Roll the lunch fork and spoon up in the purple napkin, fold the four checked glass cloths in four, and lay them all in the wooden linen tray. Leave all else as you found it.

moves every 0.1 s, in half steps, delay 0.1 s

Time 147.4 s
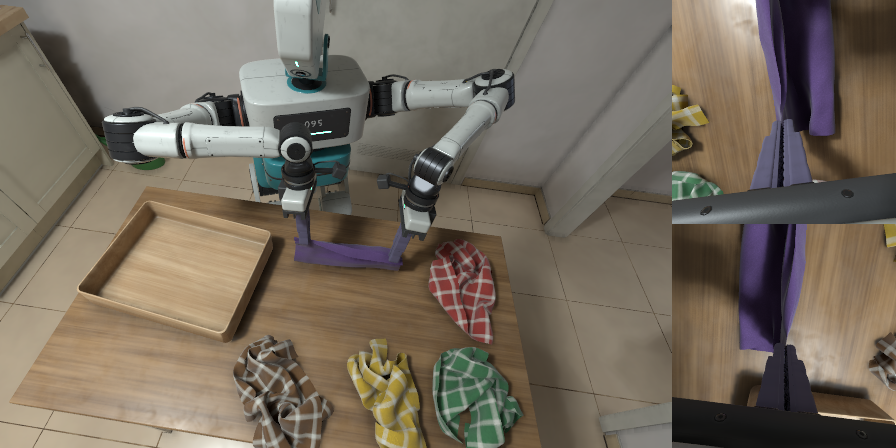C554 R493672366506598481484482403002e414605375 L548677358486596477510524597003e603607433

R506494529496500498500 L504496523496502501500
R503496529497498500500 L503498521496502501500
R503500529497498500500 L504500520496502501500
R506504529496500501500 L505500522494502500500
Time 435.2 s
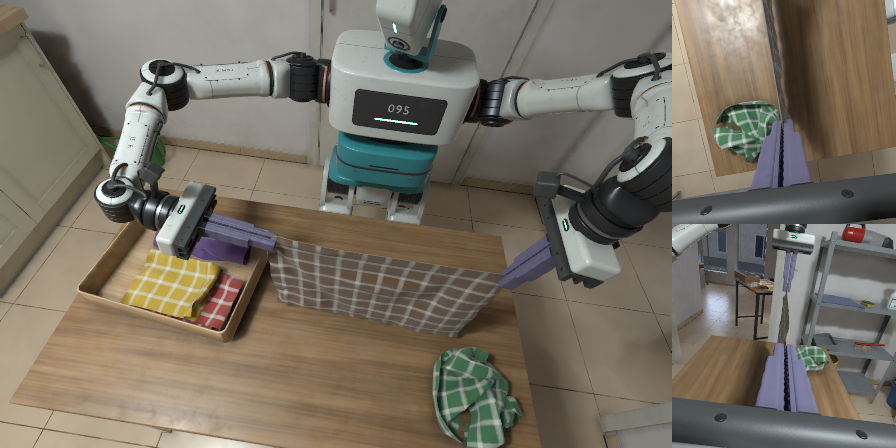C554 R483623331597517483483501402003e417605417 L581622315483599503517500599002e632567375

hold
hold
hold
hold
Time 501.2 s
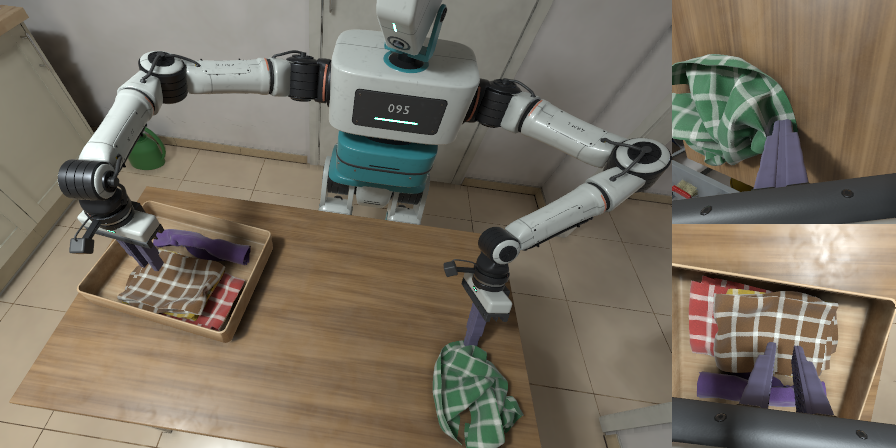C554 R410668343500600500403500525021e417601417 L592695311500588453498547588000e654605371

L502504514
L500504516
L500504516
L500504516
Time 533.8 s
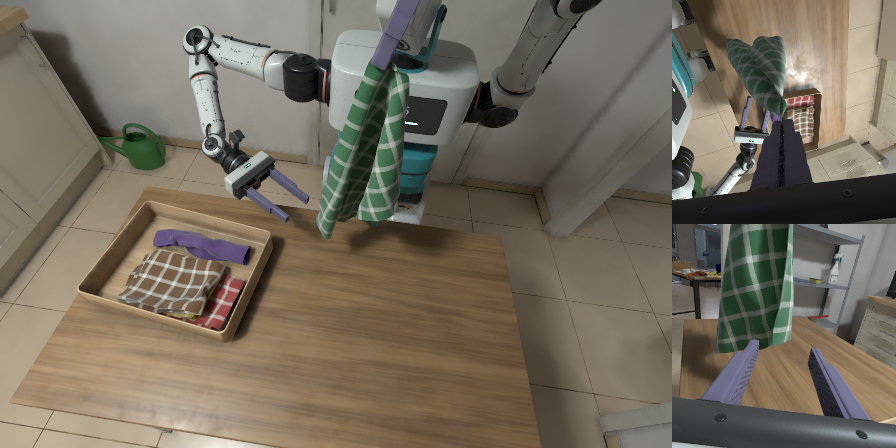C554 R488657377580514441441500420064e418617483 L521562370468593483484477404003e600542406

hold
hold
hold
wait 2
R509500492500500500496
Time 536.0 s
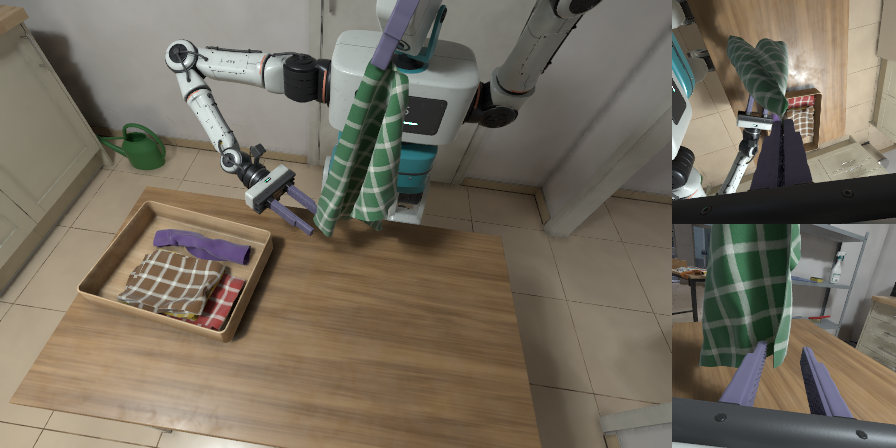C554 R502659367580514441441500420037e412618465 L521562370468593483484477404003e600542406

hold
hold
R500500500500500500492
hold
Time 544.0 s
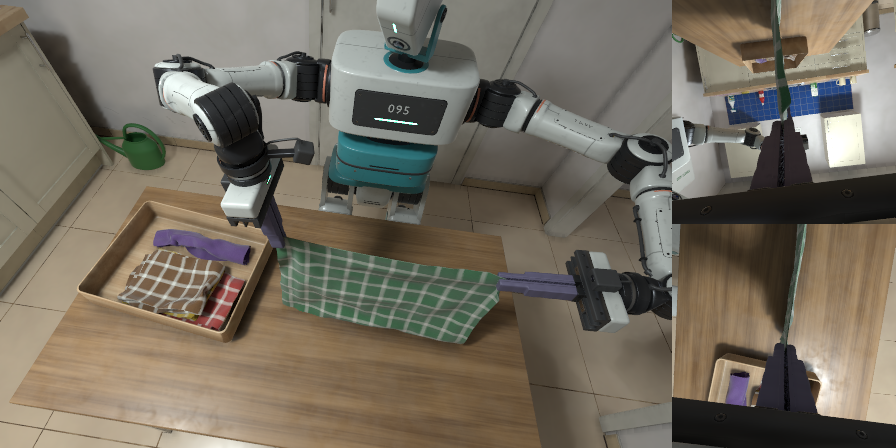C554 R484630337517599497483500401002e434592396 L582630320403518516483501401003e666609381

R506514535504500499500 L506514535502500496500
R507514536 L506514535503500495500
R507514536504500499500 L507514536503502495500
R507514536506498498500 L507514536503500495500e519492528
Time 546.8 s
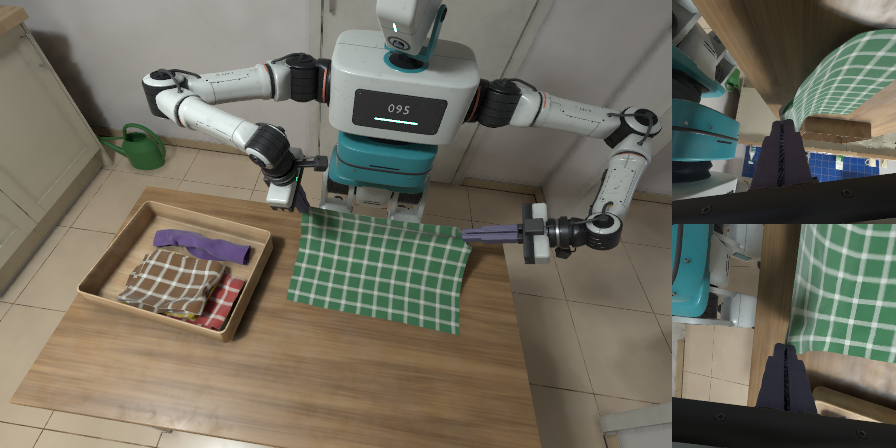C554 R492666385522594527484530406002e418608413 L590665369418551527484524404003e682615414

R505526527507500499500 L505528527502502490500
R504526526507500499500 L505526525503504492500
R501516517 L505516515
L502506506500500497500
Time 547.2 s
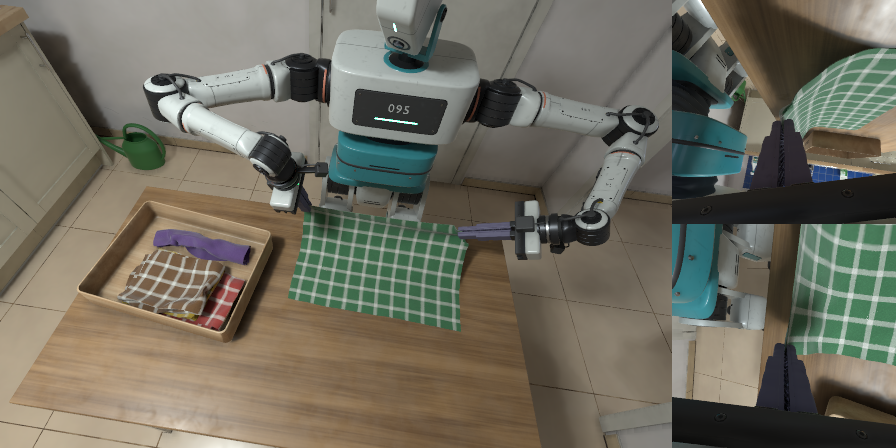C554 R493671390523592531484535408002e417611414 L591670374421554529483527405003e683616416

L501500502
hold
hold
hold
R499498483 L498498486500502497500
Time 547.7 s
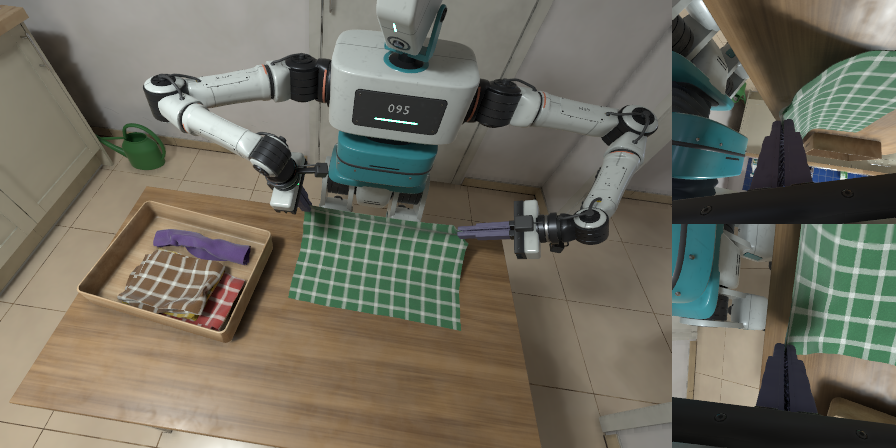C554 R493671390523592531484535408002e417611414 L591670374422555529484526405003e683616416

R497494466502500499500 L495498470499502496500
R495494460504500499500 L496498464499502496500
R494496463 L497498466499500496500
R494496463503500500500e513492478 L497498466499500496500
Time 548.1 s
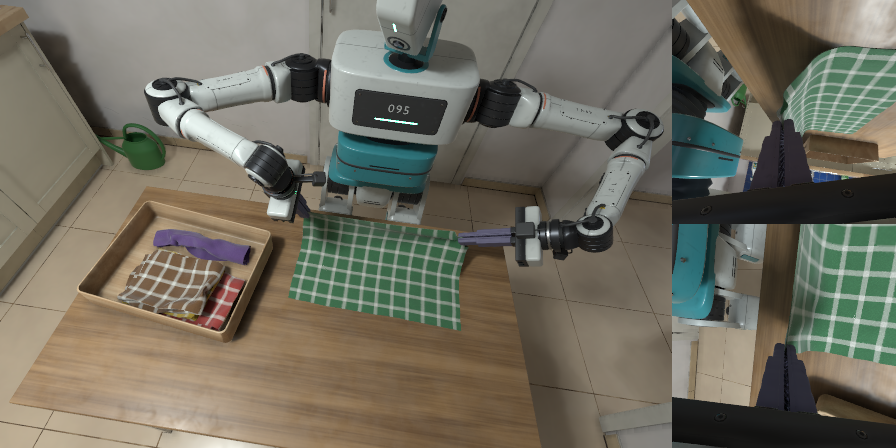C554 R492669382523592533484537408002e420611409 L590670367424558529483526405003e681614409

R496496461503498500500 L496498464499500496500e486486465
R496496461504500499500 L497500466500502494500e486478465
R494500463504500499500 L496502467e485484463
R494506463503500500500 L496506467500500497500e487490472
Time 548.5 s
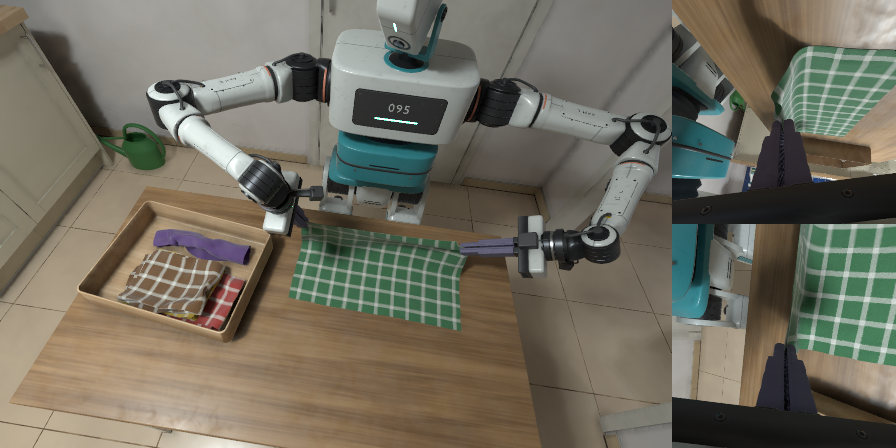C554 R491669375524590536485540409002e423609405 L589670360426560530483527405003e679611402

R496506461503500500500 L497508466499500496500e487492472
R494508463 L497510466e484498469
R493510464503500500500 L496512467499500496500e484492472
R494514465 L495514470
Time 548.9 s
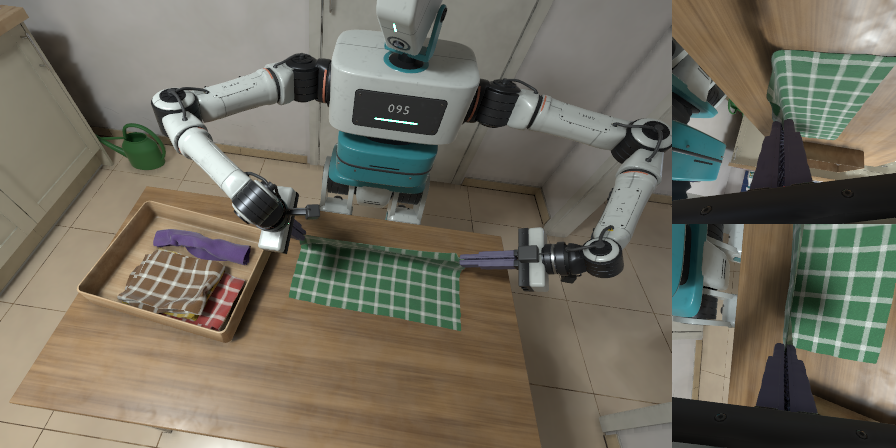C554 R490671365524589538485542411002e427610398 L588672352427562530484527405003e674609393

R494516465503500500500 L497514469
R494518465 L497518471500502497500
R496522467503500500500 L495520473
R494524468 L495522473
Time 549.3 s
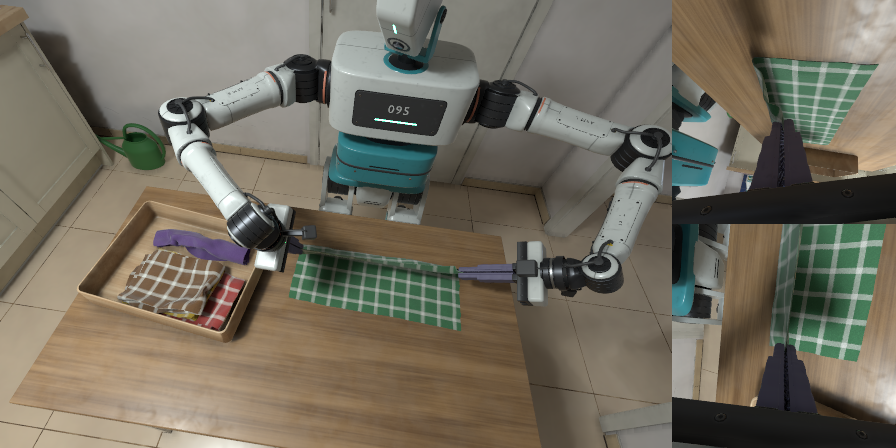C554 R489675358524588540485545412002e432613393 L587676345429563531483527405003e670609387

R494524471502500499500 L496524474499500498500
R495524473503500500500 L498524476
R494526474503500500500 L496524477499500498500
R494528474503500500500 L496526477499500496500
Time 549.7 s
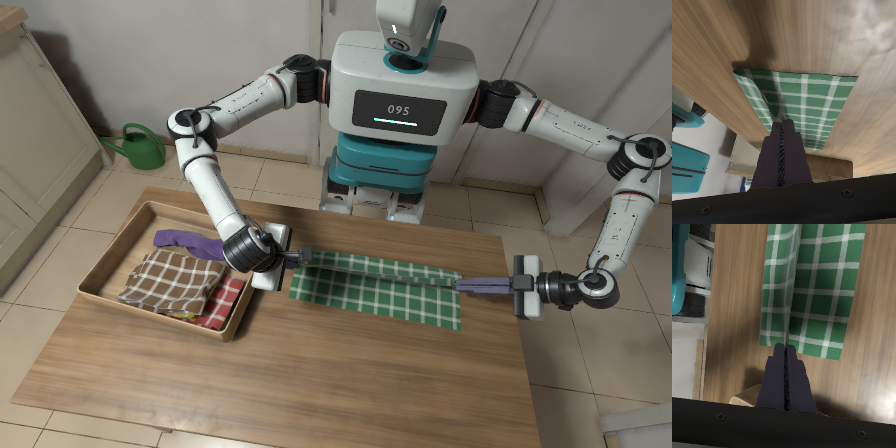C554 R488680351524587543485547413002e436615389 L586681340429564531483527405003e666611381

R495530475503500500500 L496528480
R496532477503500500500 L497530481
R497530479 L499528483
R497518487500500500500 L498516488
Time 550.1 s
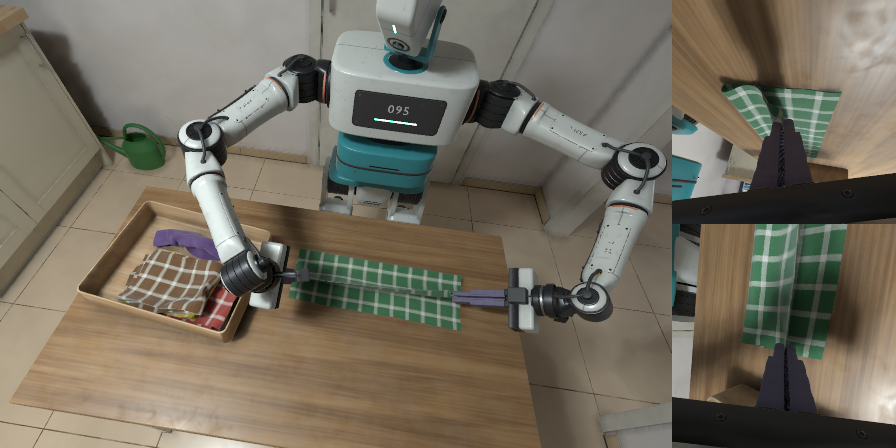C554 R487687346525586545486549414002e442619385 L585687336430565531483527405003e662614377

hold
L501500502
hold
hold
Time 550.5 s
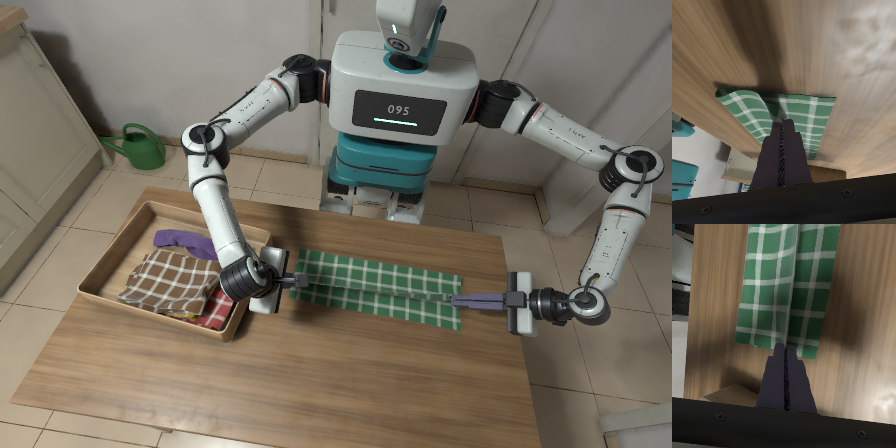C554 R487688346525586544486548414002e442619385 L585688335430565530483527405003e662614377

hold
R500508497502500499500 L499506493
R499516496503500500500 L497512484
R499520496503500500500 L497514481502500499500
R500518494 L496512483502500499500
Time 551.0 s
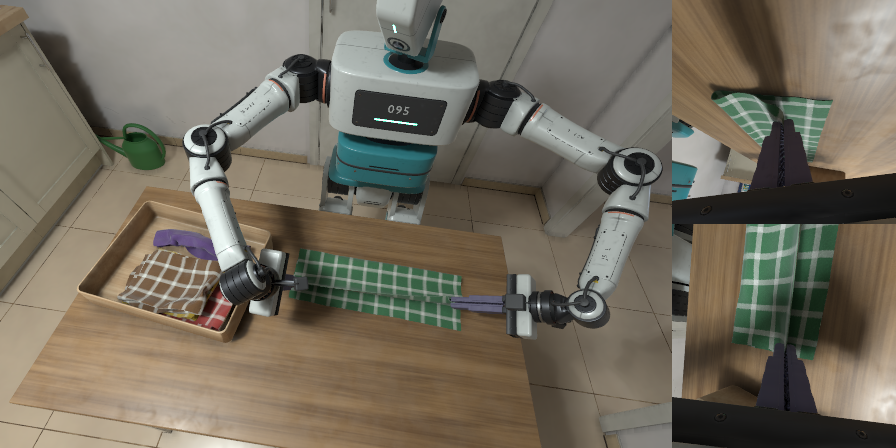C554 R487690345525585546486550414002e444621384 L585690333430565531483527405003e659615374

R500518494502500499500 L497512484503500497500
R499518496 L498514486506500498500
L498508491
R500502500
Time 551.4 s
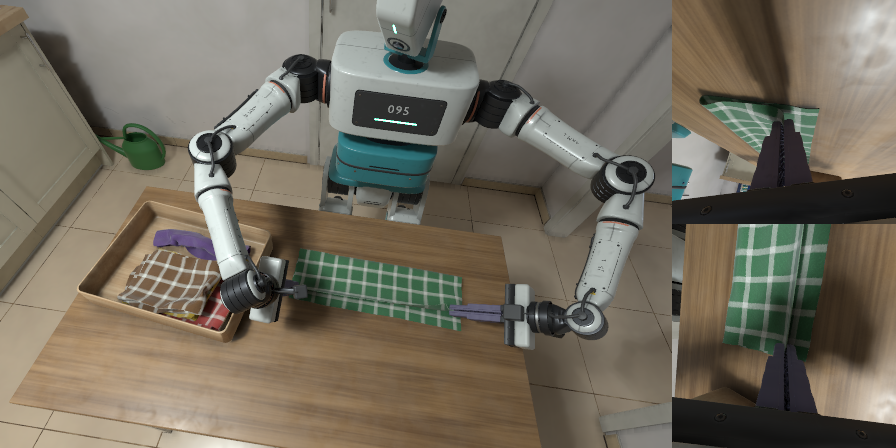C554 R487694344526585546486551415002e445623383 L584693330431565533483530406003e655617371

L500500500
hold
hold
R500500500500500500510 L500500500500500500510
hold
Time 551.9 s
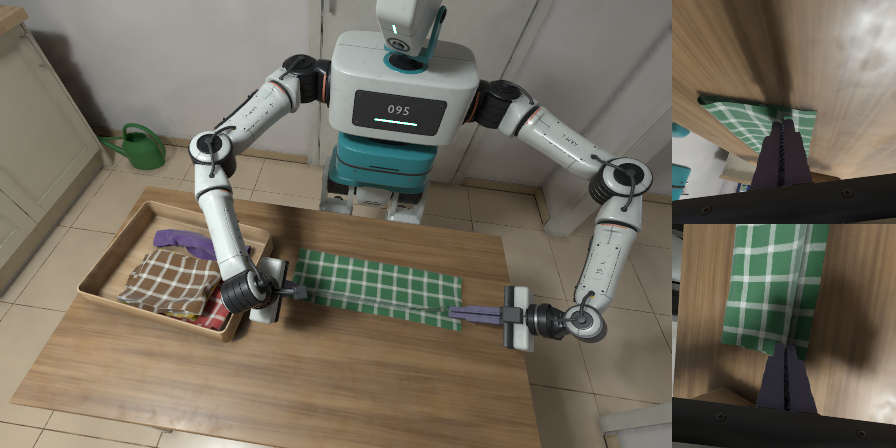C554 R487694344525585546486550415002e445623383 L584693330431565533484530406003e655617371

hold
hold
L500500500500500500497
hold
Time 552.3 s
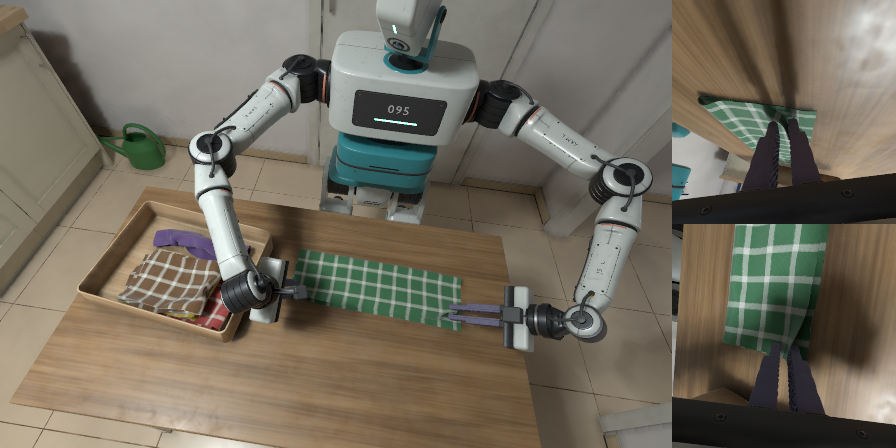C554 R487694344525585546486550415012e445623383 L584693330431565533484530406013e655617371

hold
L500500500500500500509
hold
hold
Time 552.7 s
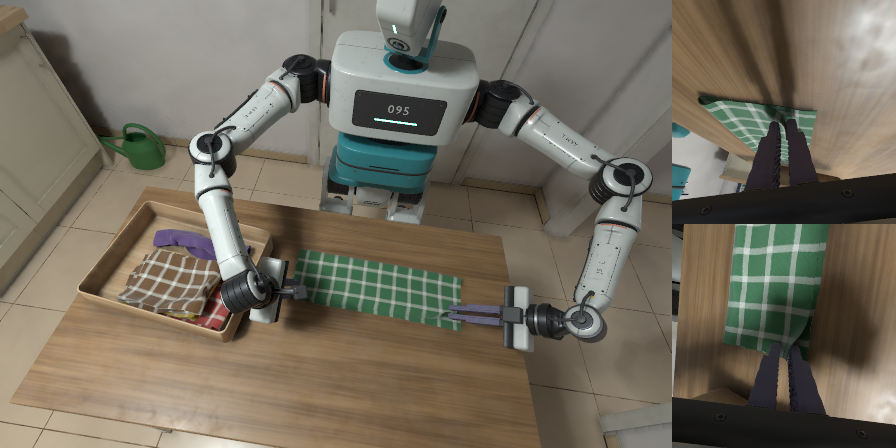C554 R487694344525585546486550415012e445623383 L584693330431565533484530406011e655617371

hold
hold
R502500499498500501500 L502498499
R499492493494500502500 L508492494
R498482488488500502500 L514484488
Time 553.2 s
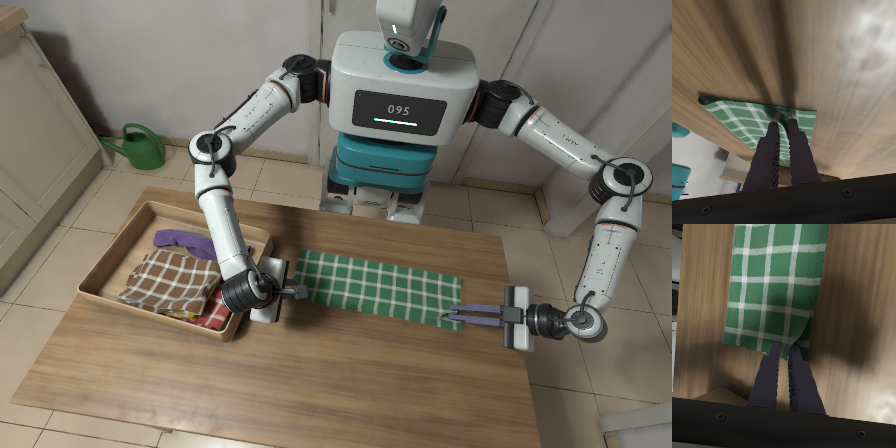C554 R487693344525586544486549414012e445622383 L585692329431565533484530406012e655617371

R498478486486500502500 L515480484
R497478484487500503500 L515480484
R497478484488500502500 L514480486
R497482487488500502500 L514482486
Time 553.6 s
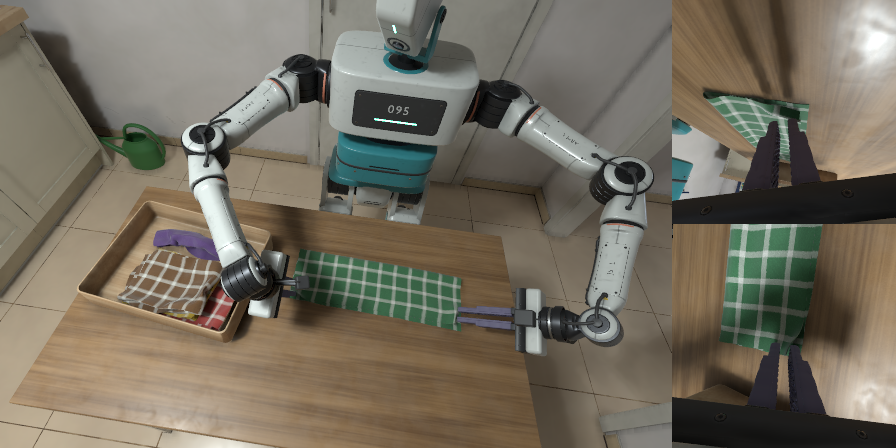C554 R486688340523591536485539409012e441618385 L588688326431565533484530406012e655616371

R498488491493500501500 L508490491
hold
L500500500
hold
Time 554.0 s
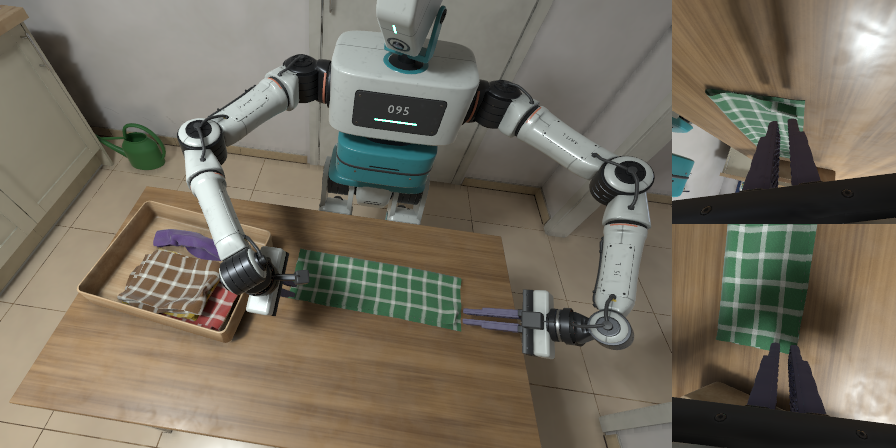C554 R486687339523592533485536408012e441617385 L589686325431565533484530406012e654615370

R503498500498502501508 L501500502500500500503
R513484500497512505500 L506494500497500500500
R521468500495520512515 L509488498496500498500
R526464499495524515500 L510484497495500497500
R527466498495524515504 L510486497495500497500
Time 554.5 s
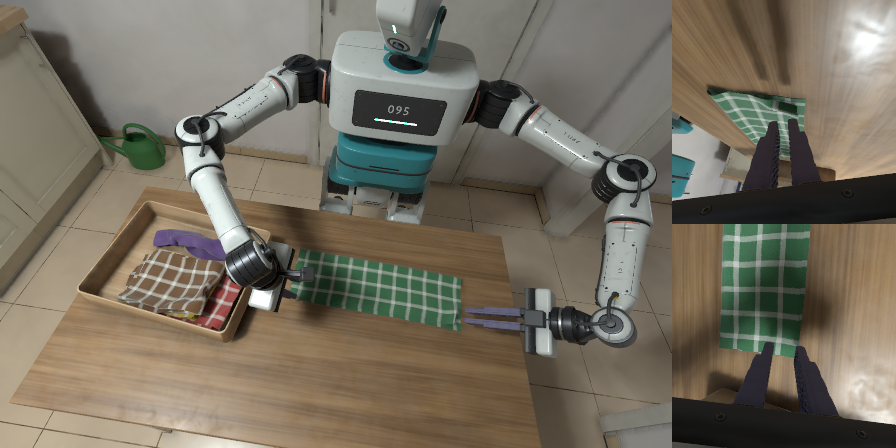C554 R489682339520594528473532409027e440613386 L591684324432566531484528405015e656614372

R531470500495526512500 L512486498493502498500
R534476503496526511500 L512484498493502498503
R535482504498526510500 L510484497495500497500
R535486504497528508505 L510486497495500497500
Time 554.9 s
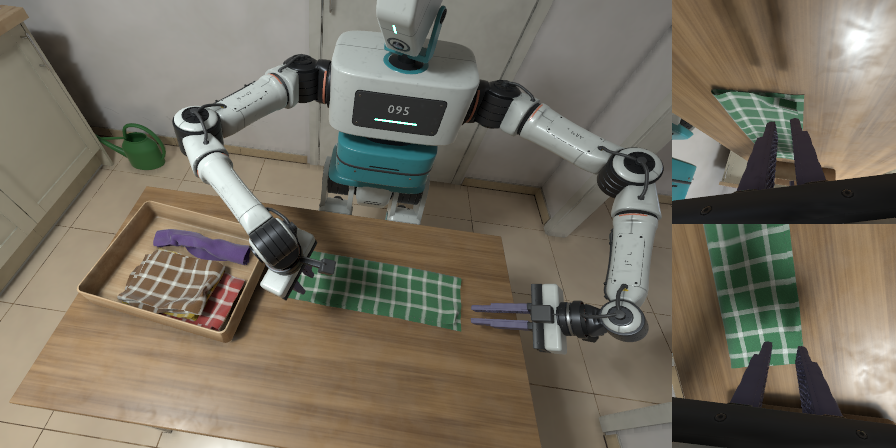C554 R495677339516596521455526415031e441610386 L593681324433569529483524404018e658612373

R536488506498528507500e510480494 L510486497495502497500
R538490507499528508500 L510484499495502497503
R538490507499528508500 L512486498495500497500
R536490506498528507504 L512486498495500497500
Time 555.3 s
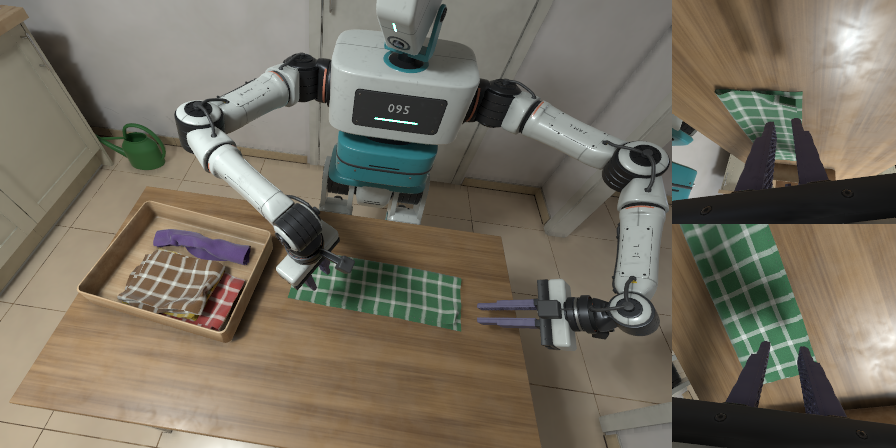C554 R505674341513598516434521428036e444605384 L595678323435572526484520403021e660608376

R536490506497528508500 L510484499495502497500
R536492506497528508500 L510484502495502494500
R538490507498528507500 L510486502496500493500
R538490507499528508504 L510486502498500494503
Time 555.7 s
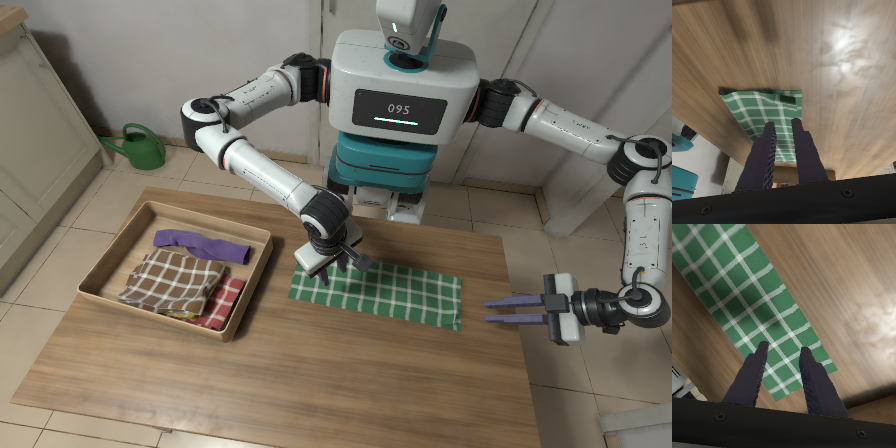C554 R513672342510599511419514444040e449602381 L598674323439575523484517403021e662606378

R538492507499528508500 L510484502496502495500
R536492506498528507500 L510484502496502495504
R535494507498528507500 L510484502498500494500
R532498507497530505504 L511486501496500493500
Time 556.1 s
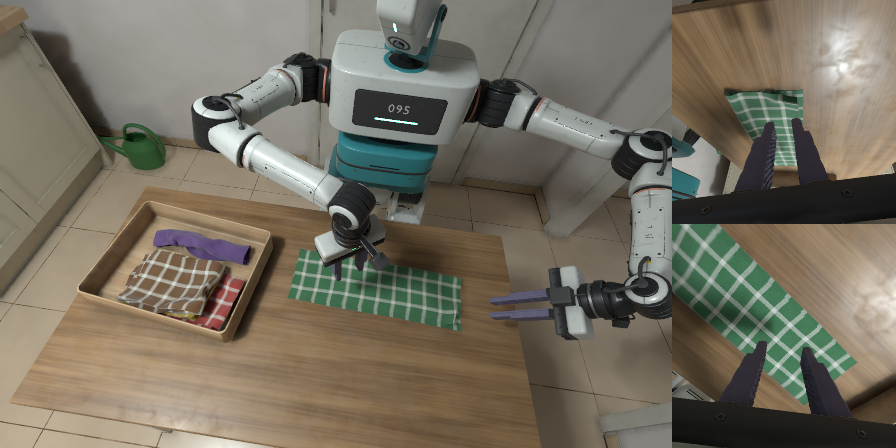C554 R521670344506599509408508463044e455598379 L600671324442578522484515402025e663604379

R532502507495530504500 L511486504495502494500
R532502507495528504500 L510484502496502495503
R531504505497528503500 L510486502498502494500
R531504505497528503500 L510486502496500493500
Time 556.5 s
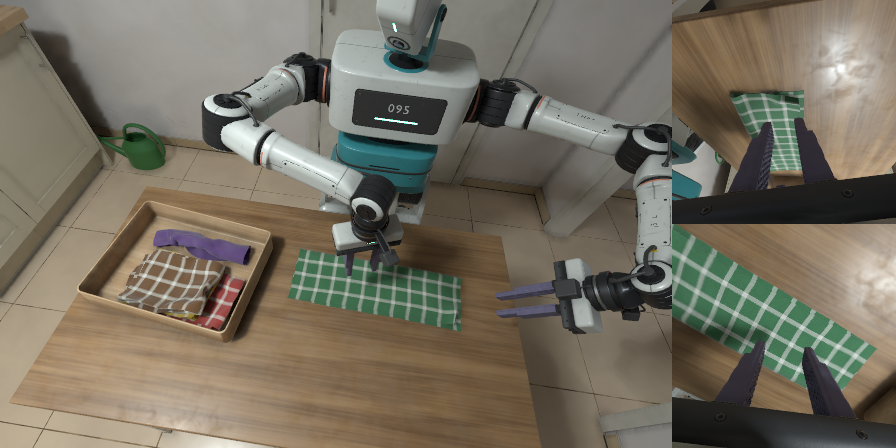C554 R527670345504600505402504482048e459597377 L602668324445581520484512402028e664602381

R529504507495528504500 L510484502496500493500
R531504508497528505504e532484494 L510484502496502495500
R531506505498530504500 L511486504496502495500
R528504505497528503500 L510486502498500494503
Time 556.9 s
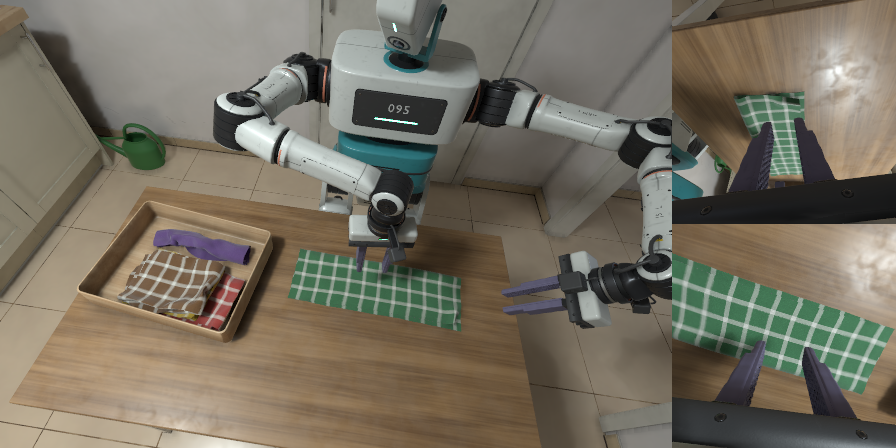C554 R535671347501600502400501506048e467594375 L604664325450585517483510402028e666600383

R517502504496516501500 L506490500499500496500
hold
R500500500500500500500
hold
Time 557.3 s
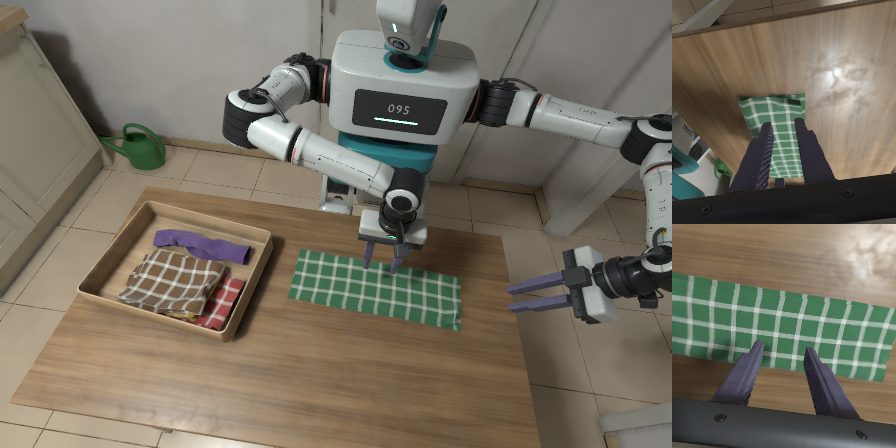C554 R538672348500600500401500517052e469593375 L606663325452586516484510402031e666599384

hold
hold
R502518499
R504538499
R506546500
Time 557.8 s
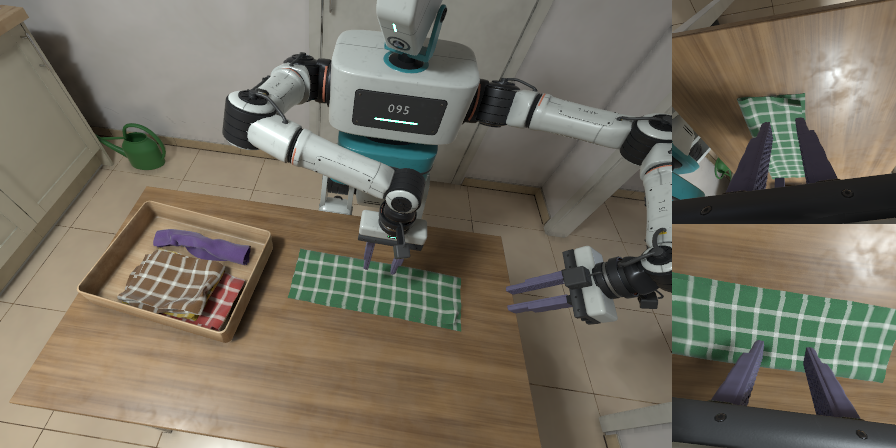C554 R538674347500600500401500517052e470595374 L606663325452586517483510402031e666599384

R504544499
R504542499
R503544500
R503544500
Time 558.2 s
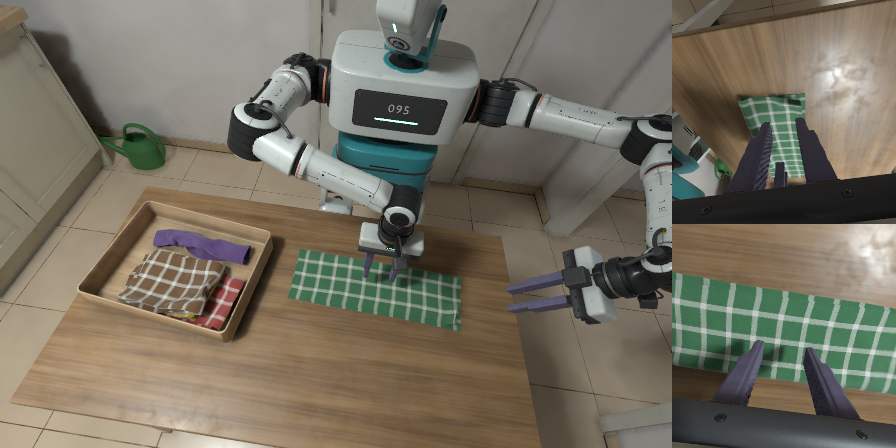C554 R539684347500600500401500517052e471600373 L606663325452586517483510402031e666599384

R504542499
R503542500
R502540499
R500526500
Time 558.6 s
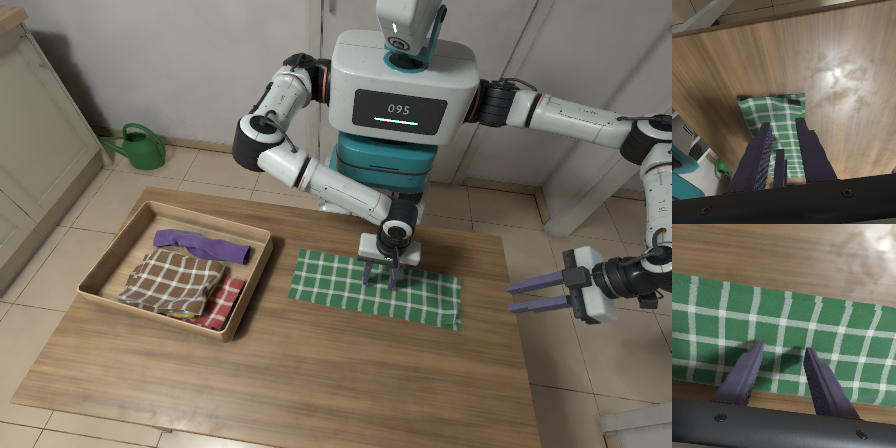C554 R540694347500600500401500517052e473605372 L606663325452586517483510402031e666599384

hold
hold
hold
hold
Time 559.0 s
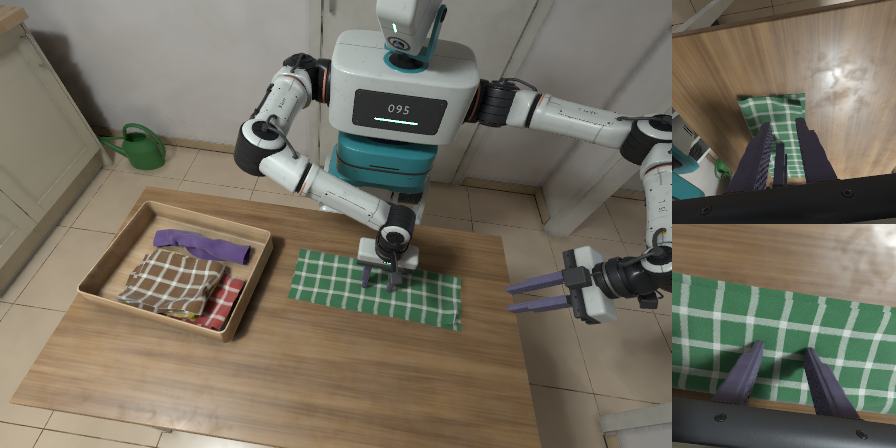C554 R540696347500600500401500517052e473606372 L606663325452586517483510402031e666599384

R500502500
R500504500
R500506500
R500508500
hold
R500508500500500500495
hold
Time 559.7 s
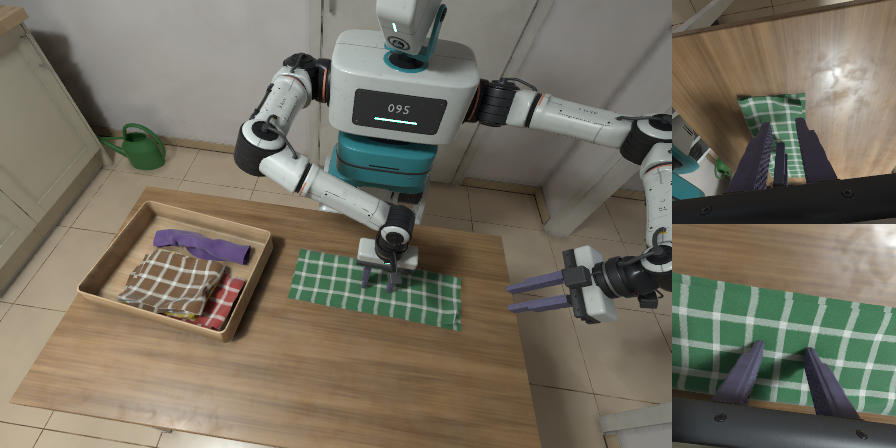C554 R540696347500600500401500517052e473606372 L606663325452586517483510402031e666599384

hold
R500506500
hold
hold
R498506501501500502495
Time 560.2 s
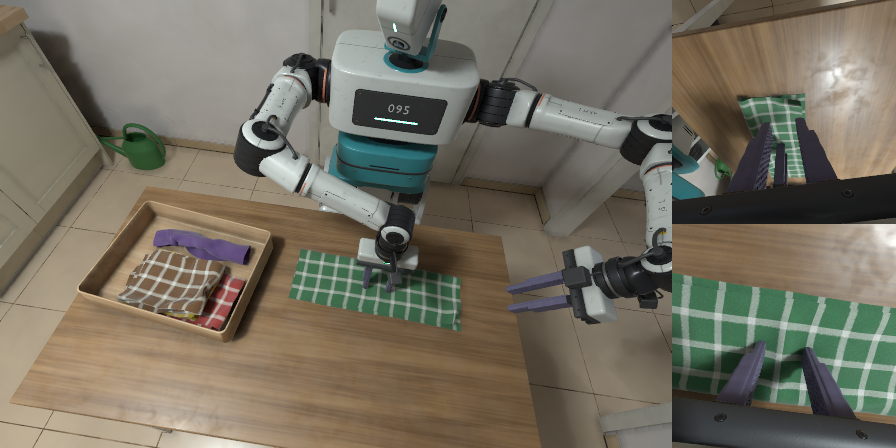C554 R540696347500600500401500517047e473606372 L606663325452586517483510402031e666599384

hold
R498506501500500500495
hold
R498506501500500500495
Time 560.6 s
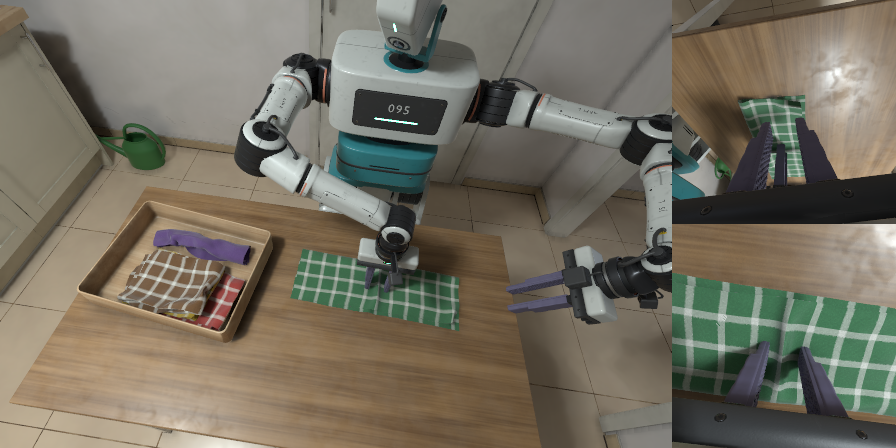C554 R540696347500600500401500517038e473606372 L606663325452586517483510402031e666599384

R498508501
R498508501501500502495
hold
R498506501502500499495
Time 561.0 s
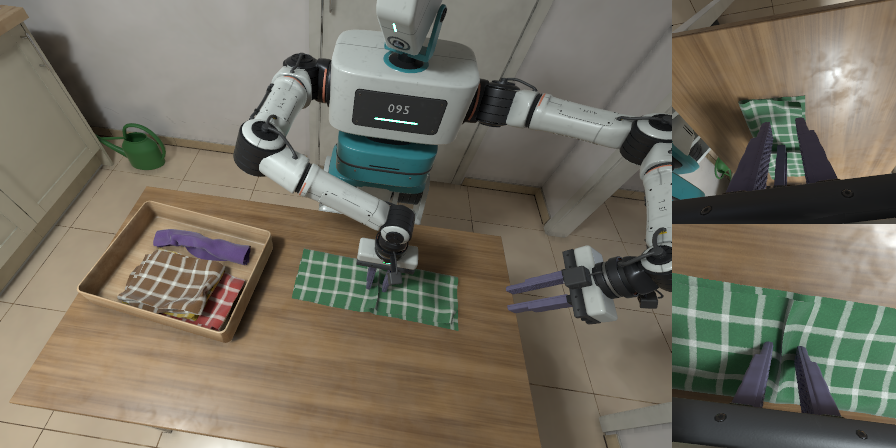C554 R540696347500600500401500517029e473606372 L606663325452586517483510402031e666599384

hold
R498508501501500502495
hold
R500506500500500500495
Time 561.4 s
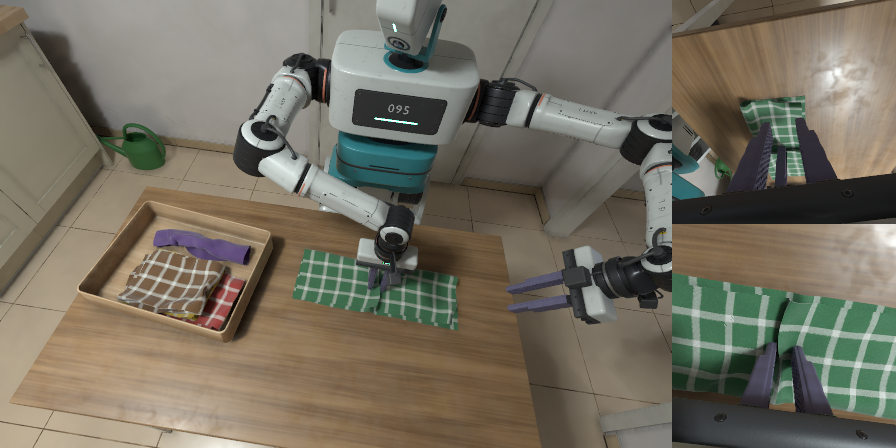C554 R540696347500600500401500517020e473606372 L606662325452586517483510402031e666599384

hold
R498506501500500500495
hold
hold
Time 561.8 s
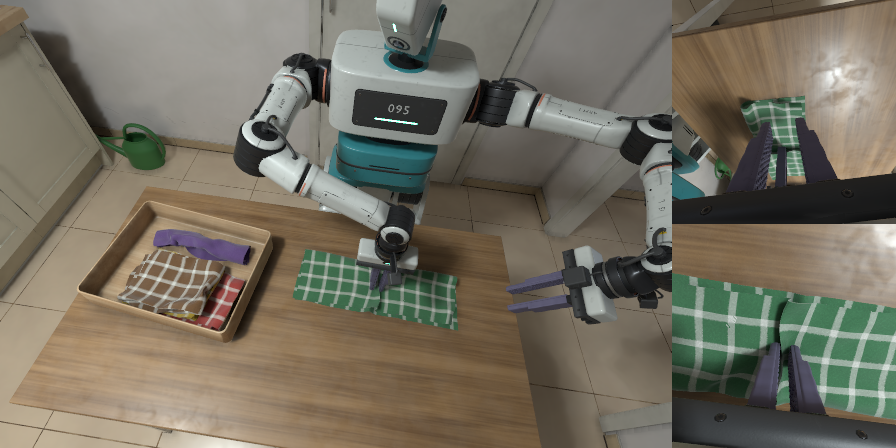C554 R540696347500600500401500517012e473606372 L606663325452586517483510402031e666599384

hold
R500496503
R500486503501500502518
R500484500
R500490500500500500540 L500500500
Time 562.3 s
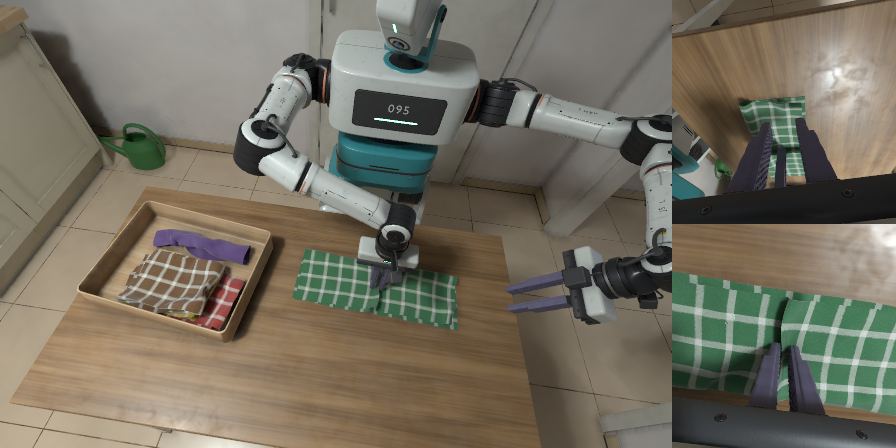C554 R540694347500600500401499517011e473605372 L606663325452586517483510402031e666599384

R500496500500500500540
R500500500500500500540
R500500500500500500539
hold
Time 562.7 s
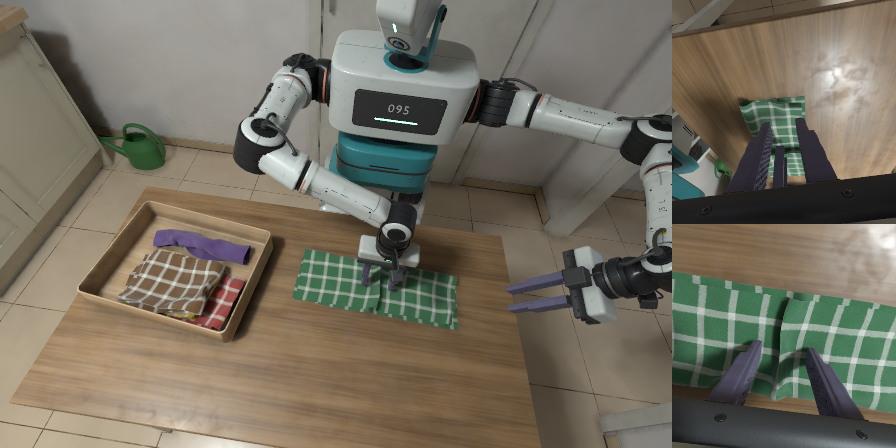C554 R540694347500600500401500517067e473604372 L606663325452586517483510402031e666599384

hold
hold
R500504500
R500508500
R500510500
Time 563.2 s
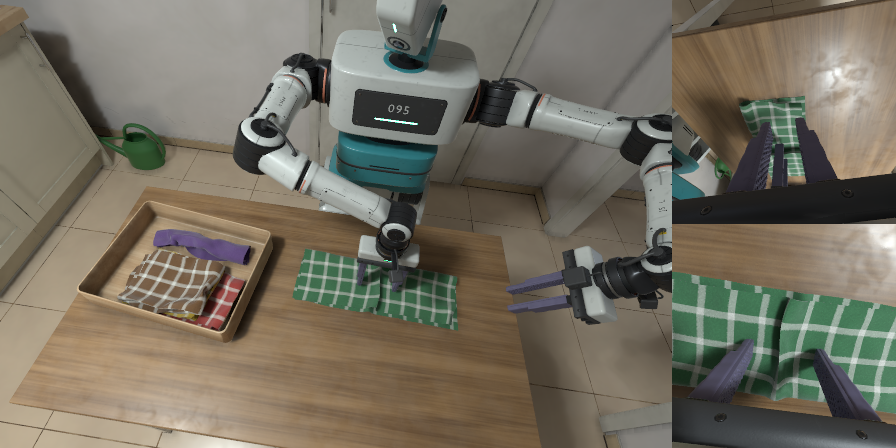C554 R540694348500600500401500517078e473605372 L606663325452586517483510402031e666599384

R500508500
R500506500
hold
hold
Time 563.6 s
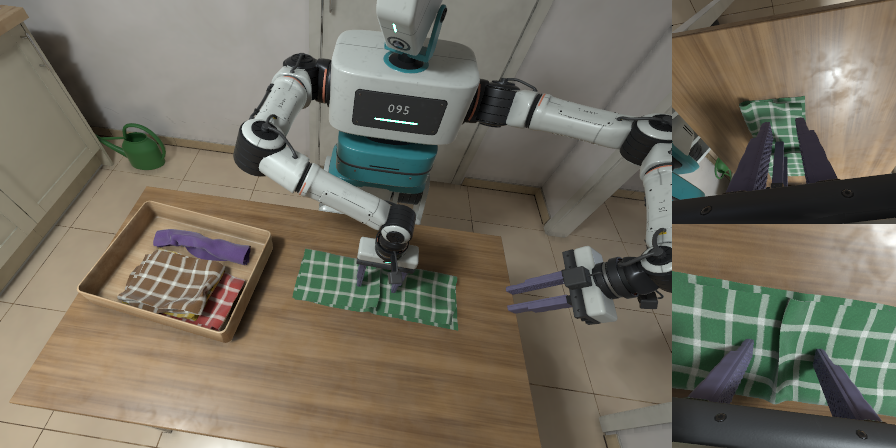C554 R540696348500600500401500517078e473606372 L606663325452586517483510402031e666599384

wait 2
R500504500
R500506500
R500508500
R500508500
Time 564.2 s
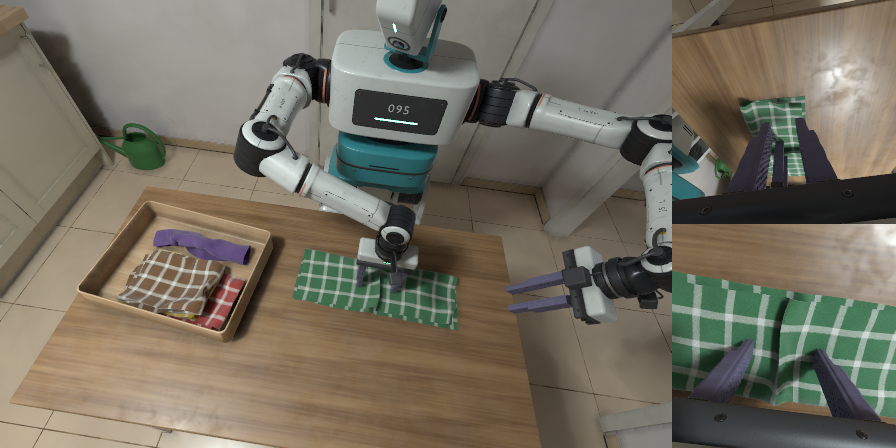C554 R540696347500600500401500517077e473606372 L606663325452586517483510402031e666599384

hold
R500506500500500500496
hold
R500506500501500502495
hold
R500504500500500500500
